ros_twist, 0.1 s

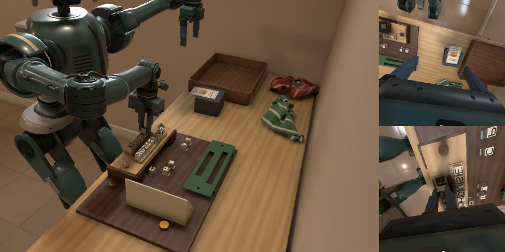R 333 -33 105, -4 -6 -100, 100 -1 -4, 17. L 356 278 334, 0 0 -100, 0 100 0, 110. Base. Camera 781 -811 715, -29 78 -55, 92 38 6

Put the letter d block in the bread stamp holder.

right_twist: {linear: {x: 0.011, y: 0.006, z: -0.014}, angular: {x: 0.00, y: 0.00, z: 0.00}}
right_gripper: {position: 0.000}
left_twist: {linear: {x: 0.000, y: 0.000, z: 0.000}, angular: {x: 0.00, y: 0.00, z: 0.00}}
left_gripper: {position: 0.110}
cmd_vel: {linear: {x: 0.000, y: 0.000}, angular: {z: 0.00}}
